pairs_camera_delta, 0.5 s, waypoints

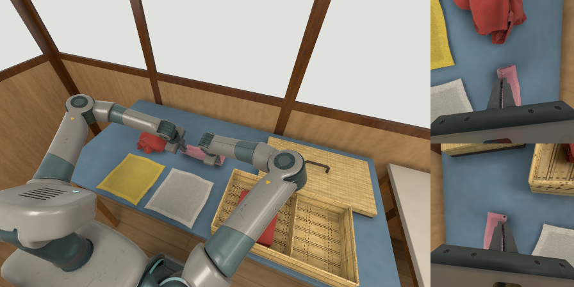R 13 88 1036, 15 35 92, -34 90 -28, 4. L -174 32 1088, 15 35 92, 35 -89 29, 4. Base. Camera 1658, 1 -69 -72

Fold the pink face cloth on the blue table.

R: position x=-14 y=+47 z=+0 rotation rx=+3.9 ry=+1.3 rz=-1.1 grip=-4 | L: position x=-14 y=+46 z=+0 rotation rx=+4.2 ry=+1.1 rz=-1.0 grip=-4 | base forward=+0 left=+0 turn_left=+0.0
